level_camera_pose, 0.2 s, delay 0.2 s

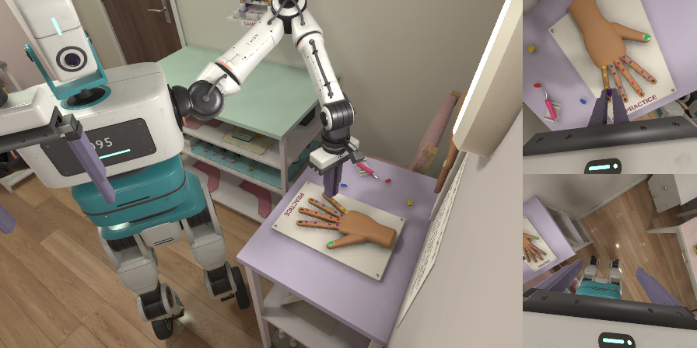R -321 317 290, 0 100 0, -95 0 -33, 128. L 145 668 613, 2 100 1, -83 2 -55, 11. Base. Camera 739, -6 69 72, 100 9 0
R420579323500600500405500467128 L536667403502600501417502445011 B500500500

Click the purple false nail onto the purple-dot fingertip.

L516670390501600501462501408009
